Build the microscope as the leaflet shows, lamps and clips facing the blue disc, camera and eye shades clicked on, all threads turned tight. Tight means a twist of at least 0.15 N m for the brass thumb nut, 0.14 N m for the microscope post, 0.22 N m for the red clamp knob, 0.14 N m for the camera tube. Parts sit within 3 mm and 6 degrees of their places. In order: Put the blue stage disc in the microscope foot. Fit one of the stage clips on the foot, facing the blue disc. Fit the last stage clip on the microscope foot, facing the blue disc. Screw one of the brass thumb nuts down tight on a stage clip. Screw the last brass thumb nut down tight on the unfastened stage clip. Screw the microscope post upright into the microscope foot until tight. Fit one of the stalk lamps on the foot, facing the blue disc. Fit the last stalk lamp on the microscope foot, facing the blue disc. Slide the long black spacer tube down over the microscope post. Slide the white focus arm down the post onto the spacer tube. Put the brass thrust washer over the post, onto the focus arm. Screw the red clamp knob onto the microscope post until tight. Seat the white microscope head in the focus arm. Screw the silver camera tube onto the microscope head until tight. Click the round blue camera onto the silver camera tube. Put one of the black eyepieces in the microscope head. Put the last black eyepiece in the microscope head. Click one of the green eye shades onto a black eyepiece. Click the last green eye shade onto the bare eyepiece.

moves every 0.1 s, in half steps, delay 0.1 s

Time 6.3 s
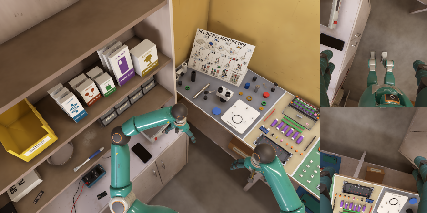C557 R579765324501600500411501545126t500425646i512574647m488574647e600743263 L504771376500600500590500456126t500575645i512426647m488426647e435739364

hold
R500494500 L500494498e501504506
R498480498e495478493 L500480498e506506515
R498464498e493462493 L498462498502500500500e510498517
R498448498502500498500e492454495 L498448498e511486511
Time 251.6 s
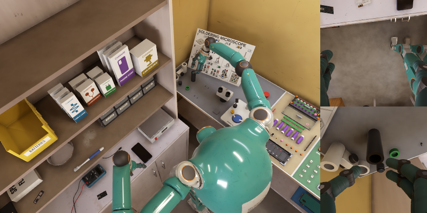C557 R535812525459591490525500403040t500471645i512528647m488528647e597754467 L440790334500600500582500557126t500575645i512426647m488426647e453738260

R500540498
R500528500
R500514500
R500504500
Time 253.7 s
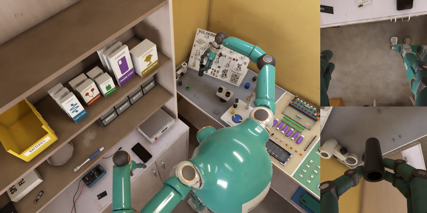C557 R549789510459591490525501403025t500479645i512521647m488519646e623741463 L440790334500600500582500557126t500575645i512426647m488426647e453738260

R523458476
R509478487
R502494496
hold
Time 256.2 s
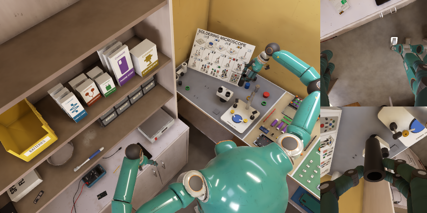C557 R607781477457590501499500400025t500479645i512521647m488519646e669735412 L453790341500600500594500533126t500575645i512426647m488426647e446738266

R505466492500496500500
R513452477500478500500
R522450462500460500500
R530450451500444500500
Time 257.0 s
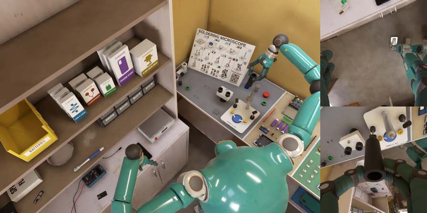C557 R615765462463591480549500413025t500479645i512521647m488519646e670731410 L453790340500600500594500533126t500575645i512426647m488426647e446738266

R522494460500470500500
R513512475500486500500
R505524490
R502520498
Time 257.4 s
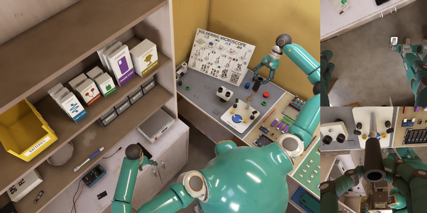C557 R620763453469591471569501428025t500479645i512521647m488519646e673731408 L453790340500600500594500533126t500575645i512426647m488426647e446738266

R500508502498500500500
hold
R500500500500500500500
hold
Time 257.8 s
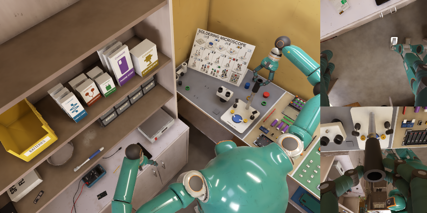C557 R620766453469590470570500428025t500479645i512521647m488519646e673732408 L453790340500600500594500533126t500575645i512426647m488426647e446738266

hold
R498500500500500496500
R496502502503500494500
R494502501503500492500
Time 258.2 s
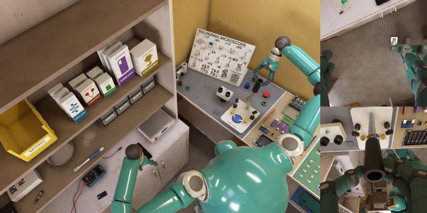C557 R620766453470591470570500428025t500479645i512521647m488519646e673732408 L453790340500600500594500533126t500575645i512426647m488426647e446738266

R496504502503500492500
R496506500
R498508500
R500510500
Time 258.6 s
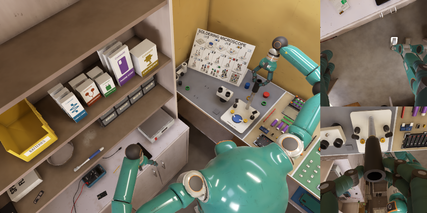C557 R619767453474593472570498428025t500479645i512521647m488519646e672732409 L453790340500600500594500533126t500575645i512426647m488426647e446738266

R500510500
R500510500
R500510500
R500510500
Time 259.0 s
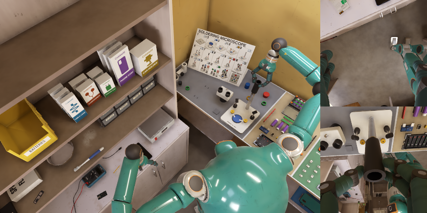C557 R619769453474593472570498428025t500479645i512521647m488519646e673732409 L453790340500600500594500533126t500575645i512426647m488426647e446738266

R502510500e500496500
R502510500
R500508500
R500508500
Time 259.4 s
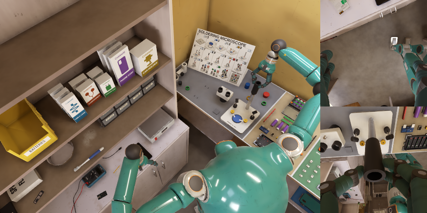C557 R619772453474593472570498428025t500479645i512521647m488519646e673732408 L453790340500600500594500533126t500575645i512426647m488426647e446739266

R500510500
R500510500
R500510500
R500510500
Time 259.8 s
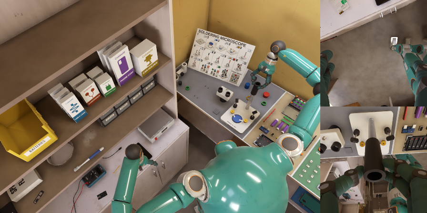C557 R619774453474593472570498428025t500479645i512521647m488519646e673733408 L453790340500600500594500533126t500575645i512426647m488426647e446739266

R500510500
R500508500
R500508500
hold
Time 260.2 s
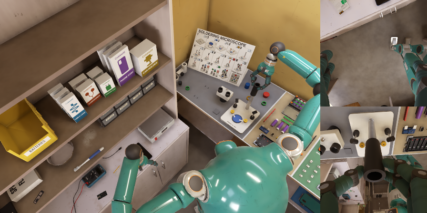C557 R619776453474593472570498428025t500479645i512521647m488519646e674733408 L453790340500600500594500533126t500575645i512426647m488426647e446739266

hold
hold
R500518500
R500538500
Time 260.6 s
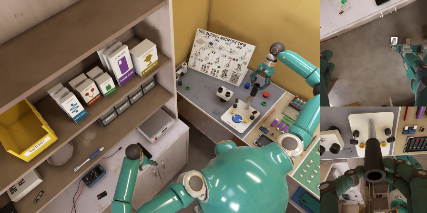C557 R619777453474593472570498428025t500479645i512521647m488519646e674734408 L453790340500600500594500533126t500575645i512426647m488426647e446739266

R502552500
R502554500
R500558500
R502558500
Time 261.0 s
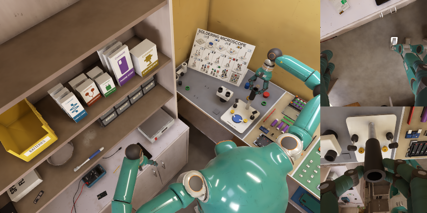C557 R619788453474593472570498428025t500479645i512521646m488519646e675737408 L453790340500600500594500533126t500575645i512426647m488426647e446739266

R502558500
R502558500
R504560502
R504558502e497514506
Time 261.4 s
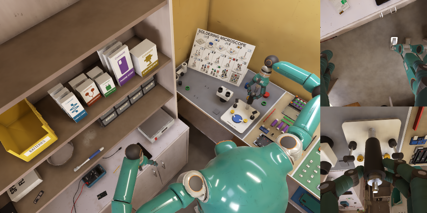C557 R619800453474592472570498429025t500479645i512521646m488519646e676741409 L453790340500600500594500533126t500575645i512426647m488426647e446739266

R504558500e497514506
R504556500e497514506
R504546502
R504532502
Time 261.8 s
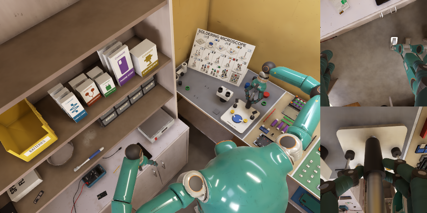C557 R619812453474592472570498429025t500479645i512521646m488519646e675744410 L453790340500600500594500533126t500575645i512426647m488426647e446738266

R504520500
R504512502
R504506502500502498500
hold
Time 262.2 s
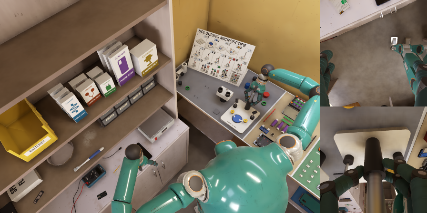C557 R619816453474592472570498429025t500479645i512521646m488519646e675746410 L453790340500600500594500533126t500575645i512426647m488426647e446738266

hold
R500500500500500500500
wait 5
R500500500
hold
Rt500519493i500483494
Rt500509497i500492498m500493498
R502500502t500499500i500500501m500501500
Rt500499500i500502500m500502500
Rt500498500i500503500m500503500
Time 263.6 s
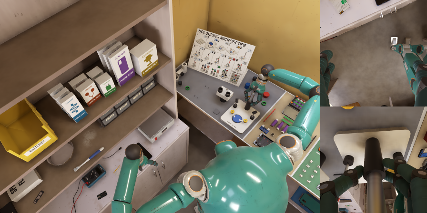C557 R619816453475593472570497428028t500477645i512522647m488521646e675746410 L453790340500600500594500533126t500575645i512426647m488426647e446738266

Rt500497500i500503499m500503500
Rt500497500i500503500m500503500
Rm500503500
Rt500498500i500502500m500503500
hold
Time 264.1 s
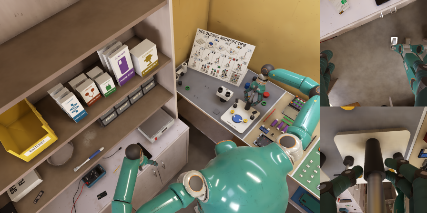C557 R619816453475593472570497428035t500473645i512526647m488525646e675746410 L453790340500600500594500533126t500575645i512426647m488426647e446739266

hold
Rm500501500
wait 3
R500488500
R500468500
R500438500
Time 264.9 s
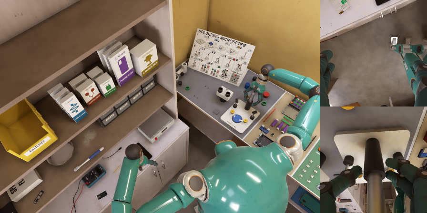C557 R619815453475593472570497428038t500472645i512527647m488527647e675745410 L453790340500600500594500533126t500575645i512426647m488426647e446739266

R500410500
R504394502
R507388509
R514402518
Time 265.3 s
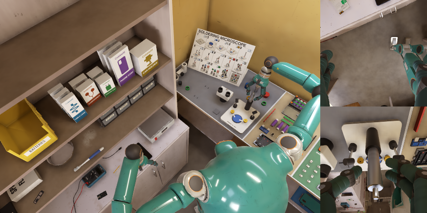C557 R619797454475593472569498428038t500472645i512527647m488527647e676740409 L453790340500600500594500533126t500575645i512426647m488426647e446738266

R521426526
R528466537
R537504546
R541544553
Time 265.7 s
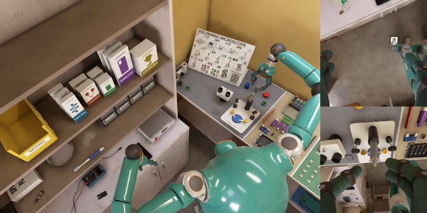C557 R624781459474593472569498428038t500472645i512527647m488527647e673736410 L453790340500600500594500533126t500575645i512426647m488426647e446738266

R542576553e477528524
R541594549e478534522
R534594540
R525580531
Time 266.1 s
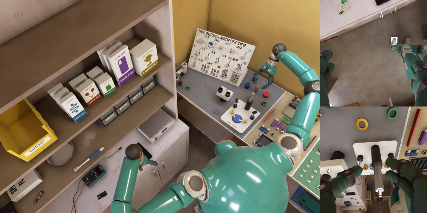C557 R632795470474592471569497428038t500472645i512527647m488527647e668742415 L453790340500600500594500533126t500575645i512426647m488426647e446738266

R518558522
R511532511
R504512504
hold
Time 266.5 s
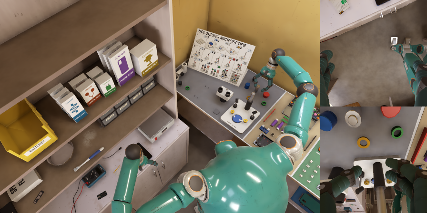C557 R637808475474592471570497428038t500472645i512527647m488527647e664749418 L453790340500600500594500533126t500575645i512426647m488426647e446738266

hold
R500500500
B502500504
B507499515
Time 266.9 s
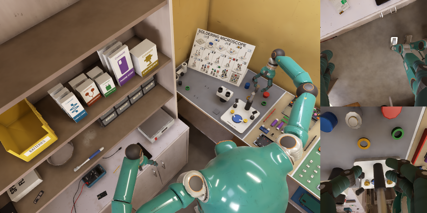C557 R637809475475593472570497428038t500472645i512527647m488527647e664749418 L453790340500600500594500533126t500575645i512426647m488426647e446738266

B513499529
B520499544
B526499555
B530499564
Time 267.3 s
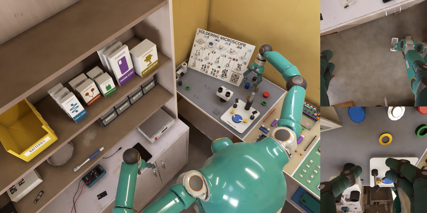C557 R619808487477593470576498436038t500472645i512527647m488527647e655749431 L450790334500600500590500543126t500575645i512426647m488426647e450738261

B533500570
B534500573
B533500572
B531499568
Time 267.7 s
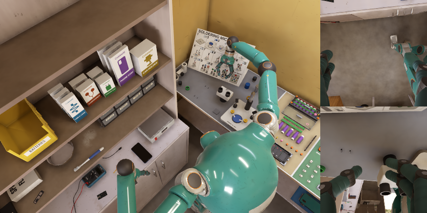C557 R578809507485592465588497453038t500472645i512527647m488527647e625749459 L445790323500600500579500561126t500575645i512426647m488426647e460738251

R502498498502500500500 B528499562
B523499551
B518500540
B512500526
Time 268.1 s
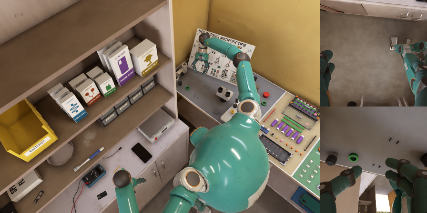C557 R541809517491593464595497470038t500472645i512527647m488527647e595749478 L443790312500600500568500574126t500575645i512426647m488426647e471738243

R500500498 B505500511
hold
hold
hold
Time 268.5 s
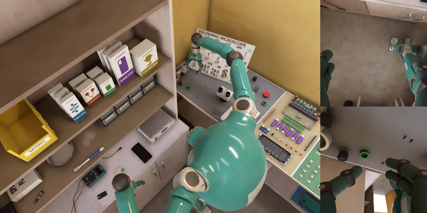C557 R534809518492593463596497473038t500472645i512527647m488527647e586749482 L442790309500600500565500576126t500575645i512426647m488426647e474738241

hold
hold
hold
hold
R500488502t500495500i500504500m500504500
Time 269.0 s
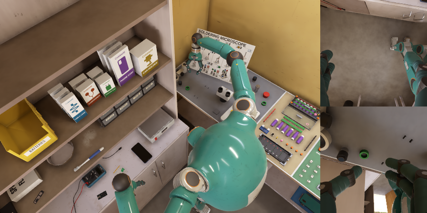C557 R534809518492593463596498473038t500472645i512527647m488527647e587749482 L442790309500600500565500576126t500575645i512426647m488426647e474738241

R495478508502498500500
R485480525508490499500
R475494542516478498500
R468508553528464497500m500501500
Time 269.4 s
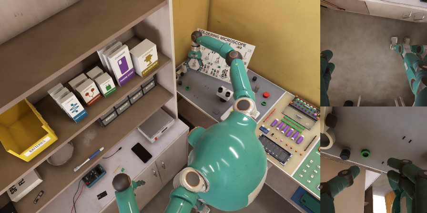C557 R533805520493594466597498475046t500468645i512531647m488530647e583748482 L443790309500600500565500576126t500575645i512426647m488426647e474738241

R465514561540454498500
R465516563544450501500
R467520561544448505500
R469522559541450509500
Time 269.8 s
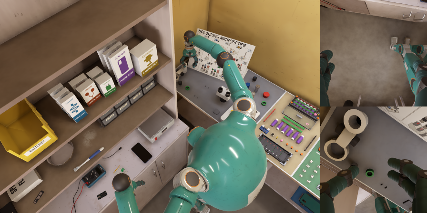C557 R526808533501599490600499506047t500467645i512531647m488531647e572748481 L442790309500600500565500576126t500575645i512426647m488426647e474738241

R472520555537456512500
R477518546527468511500
R482512534517480508500
R490506519510490505500
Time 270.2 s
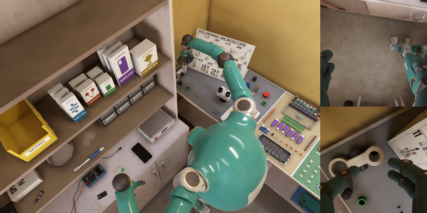C557 R520812546494599515593500538047t500467645i512531647m488531647e573750481 L443790309500600500565500576126t500575645i512426647m488426647e474738241

hold
hold
hold
hold
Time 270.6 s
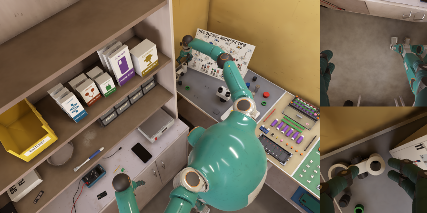C557 R519813548491598519591500542047t500467645i512531647m488531647e573751481 L442790309500600500565500576126t500575645i512426647m488426647e474738241

R502514500
R504528500
R504540500500502500500
R502542500
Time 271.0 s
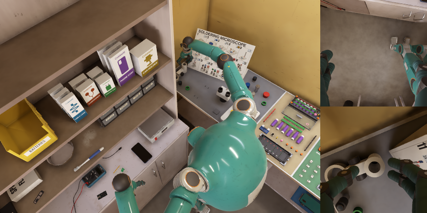C557 R519817548491598519591500542047t500467645i512531647m488531647e573752481 L442790309500600500565500576126t500575645i512426647m488426647e474738241

R502538498
R500526498
R500514500
hold
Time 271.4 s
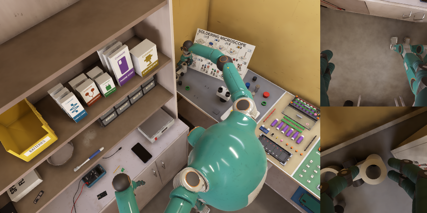C557 R520824548491598519591500541047t500467645i512531647m488531647e573756481 L442790309500600500565500576126t500575645i512426647m488426647e474738241

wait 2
Rt500505500i500495500m500495500
hold
Ri500495500m500495500
Rt500505500i500495500m500495500
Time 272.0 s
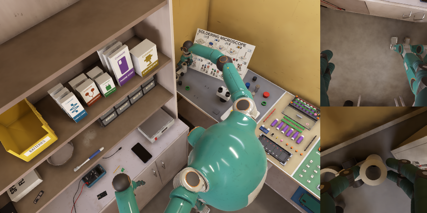C557 R520824548491598519591500541039t500471645i512527647m488527647e573756481 L442790309500600500565500576126t500575645i512426647m488426647e474738241

R500500500i500495500m500495500
Rt500499500i500495500m500495500
Rt500501500i500499500m500499500
Rt500515496i500490497m500490497
Rt500529489i500480493m500481493
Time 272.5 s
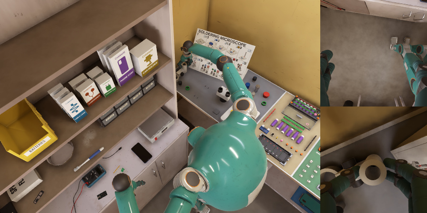C557 R520824548491598519591500541034t500472646i512524647m488523647e573756481 L443790309500600500565500576126t500575645i512426647m488426647e474738241

Rt500537481i500472488m500473488
R500488500t500535482
R498468500t500535482i500471488m500472489
R499442492m500472488
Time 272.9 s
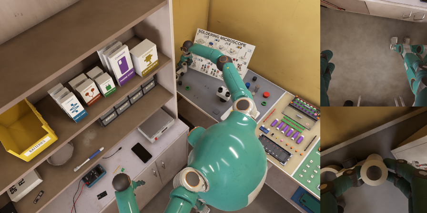C557 R520823548492598519591500541029t500476645i512523646m488522646e573756481 L442790309500600500565500576126t500575645i512426647m488426647e474738241

R501422476498500502500
R505408456
R507408436
R510414423
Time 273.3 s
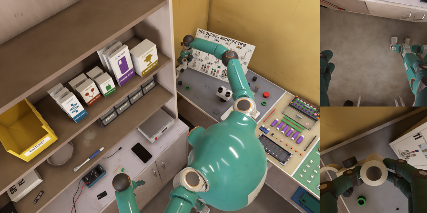C557 R520806541491598519591500541029t500476645i512523646m488522646e580747482 L442790309500600500565500576126t500575645i512426647m488426647e474738241

R511422415
R511432415e554454488
R509438416
R508450430
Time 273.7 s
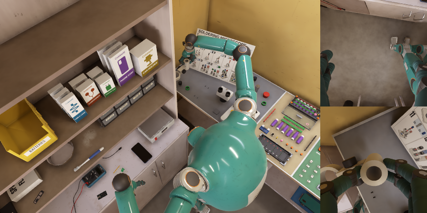C557 R523791523491598520591500541029t500476645i512523646m488522646e593736480 L442790309500600500565500576126t500575645i512426647m488426647e474738241

R505464450
R503478472
hold
hold
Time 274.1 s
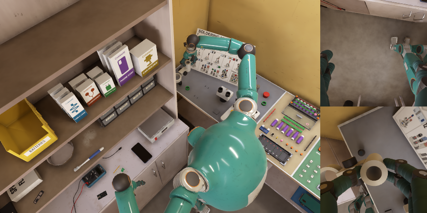C557 R524784514491598519591500541029t500476645i512523646m488522646e598732478 L442790309500600500565500576126t500575645i512426647m488426647e474738241

hold
R500498498 B498500496
B494499486
B487498472
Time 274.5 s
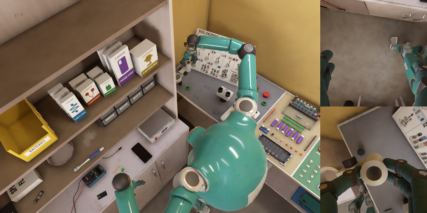C557 R525785514492598519592500540029t500476645i512523646m488522646e599732478 L442790310500600500566500575126t500575645i512426647m488426647e474739241

B480497457
B475496445
B471496437
B468496430
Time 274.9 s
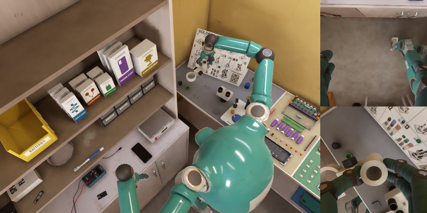C557 R556784511494598520596500527029t500476645i512523646m488522646e620732467 L446790320500600500576500566126t500575645i512426647m488426647e468738247

B467496427
B468496428
B470496433
B473496440
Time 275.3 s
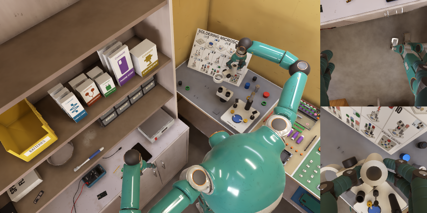C557 R602784499498598521600500506029t500476645i512523646m488522646e655732442 L453790336500600500588500548126t500575645i512426647m488426647e459738260

B477496449
B483497461
B489498475
B496500490
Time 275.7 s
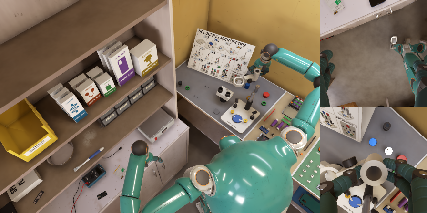C557 R631784485501598521600500492029t500476645i512523646m488522646e677732419 L460790345500600500594500535126t500575645i512426647m488426647e454738270

hold
hold
hold
hold
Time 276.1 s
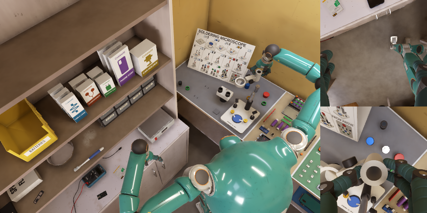C557 R631785485502598521600500491029t500476645i512523646m488522646e679732416 L459790346500600500594500534126t500575645i512426647m488426647e453738271

hold
hold
hold
R495480487500494500500
